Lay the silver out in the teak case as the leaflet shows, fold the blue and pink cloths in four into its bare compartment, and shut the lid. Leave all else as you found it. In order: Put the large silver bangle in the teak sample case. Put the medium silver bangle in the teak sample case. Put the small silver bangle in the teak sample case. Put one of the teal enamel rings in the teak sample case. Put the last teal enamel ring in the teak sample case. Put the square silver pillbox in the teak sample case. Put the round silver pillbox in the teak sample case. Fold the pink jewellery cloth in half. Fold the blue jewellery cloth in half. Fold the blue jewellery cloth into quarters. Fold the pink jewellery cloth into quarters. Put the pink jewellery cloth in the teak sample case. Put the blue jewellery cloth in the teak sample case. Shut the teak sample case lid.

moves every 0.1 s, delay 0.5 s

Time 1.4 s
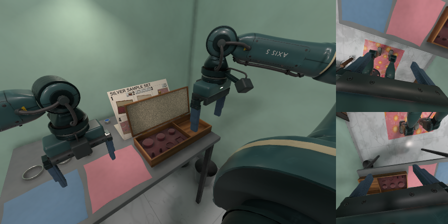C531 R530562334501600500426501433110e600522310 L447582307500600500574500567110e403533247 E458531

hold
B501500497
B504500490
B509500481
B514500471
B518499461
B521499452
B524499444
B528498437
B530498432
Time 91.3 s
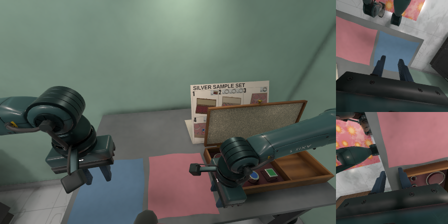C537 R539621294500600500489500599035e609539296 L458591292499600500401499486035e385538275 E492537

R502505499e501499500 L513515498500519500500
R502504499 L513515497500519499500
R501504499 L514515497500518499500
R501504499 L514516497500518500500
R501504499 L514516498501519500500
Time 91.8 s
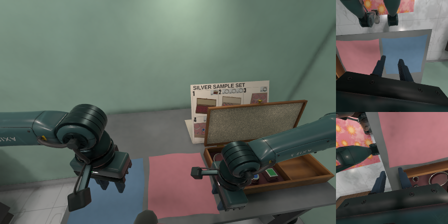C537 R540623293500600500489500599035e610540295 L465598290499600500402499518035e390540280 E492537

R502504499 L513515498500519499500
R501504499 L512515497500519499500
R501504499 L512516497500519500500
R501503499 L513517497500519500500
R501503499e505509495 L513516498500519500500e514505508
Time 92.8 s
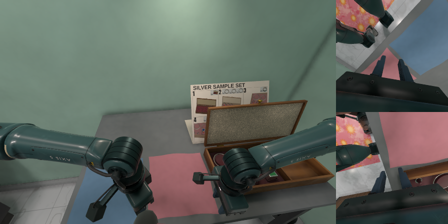C537 R541627292500600500489500599035e610542295 L479615288499600500438500579035e405551290 E492537

R501502500 L511517497500519500500
L509516498500518499500
R500501500 L505510499500511499500
L502503500
hold
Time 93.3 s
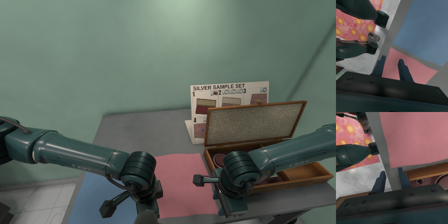C537 R542630292500600500489500599035e611546294 L486626286500600500473500596035e414556294 E492537

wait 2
R498511501501501501500 L497511503
R496522502 L495522506501500501500
R496525503 L496525506
R498522502 L498522504501500500500
R499520500 L499520502
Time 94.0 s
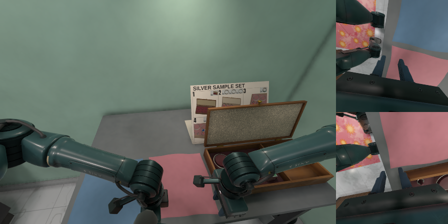C537 R542630292500600500489500599035e611547294 L489630286500600500490500599035e417558295 E492537

R500517500 L499518500
R500510500 L500511500
R501505500
hold
hold
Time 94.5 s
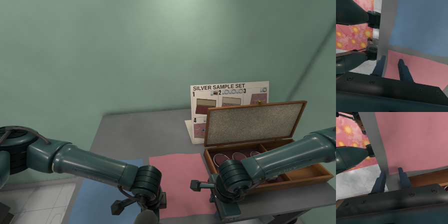C537 R541641293500600501490499600035e608553296 L487641288499600501489499599035e417564293 E492537

R500504500500500500493 L500503500500500500493
R500502500499500501486 L500502500499500500485
hold
R501502497
hold
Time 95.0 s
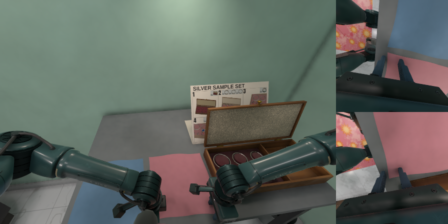C537 R540644293500600502490498600034e607554297 L487644289499600502489498599035e417565293 E492537

hold
R501502497499500499490 L500502497499500500490
R501502497499500499490 L500502497499500500490
hold
hold
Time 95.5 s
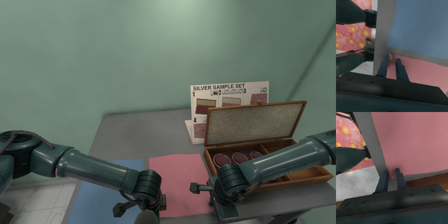C537 R540643294499600503490497599021e608554296 L487644289499600503489497599021e417565293 E492537

R501502496499500500494 L500503497499500500494
R501502496499500500494 L500503497499500500494
hold
hold
hold
hold
